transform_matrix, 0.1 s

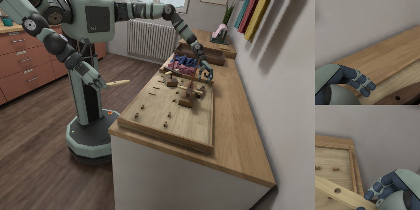R 515 -252 950, 15 56 -82, 98 -22 3, 6, tips 15 24 91, 15 50 92, 5 37 54, -8 36 47. L 687 309 881, 15 -58 -80, -97 -25 0, 31, tips 12 -18 105, 20 -61 106, 5 -61 105, -8 -34 55. Base. Camera 968 -562 1255, -46 69 -57, 77 62 12
right matrix: 0.163 0.976 0.147 0.515 0.802 -0.218 0.556 -0.252 0.575 0.028 -0.818 0.950; gripper: 0.006; thumb: 0.015 0.024 0.091; index: 0.015 0.050 0.092; middle: 0.005 0.037 0.054; ring: -0.008 0.036 0.047
left matrix: 0.198 -0.969 0.146 0.687 -0.778 -0.246 -0.578 0.309 0.597 0.001 -0.802 0.881; gripper: 0.031; thumb: 0.012 -0.018 0.105; index: 0.020 -0.061 0.106; middle: 0.005 -0.061 0.105; ring: -0.008 -0.034 0.055
base: 0.000 0.000 0.000

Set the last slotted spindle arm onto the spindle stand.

right matrix: 0.162 0.976 0.148 0.515 0.802 -0.217 0.557 -0.251 0.576 0.029 -0.817 0.950; gripper: 0.000; thumb: 0.015 0.028 0.089; index: 0.016 0.044 0.089; middle: 0.005 0.037 0.053
left matrix: 0.177 -0.973 0.146 0.697 -0.766 -0.229 -0.600 0.309 0.618 -0.006 -0.786 0.868; ring: -0.008 -0.034 0.056
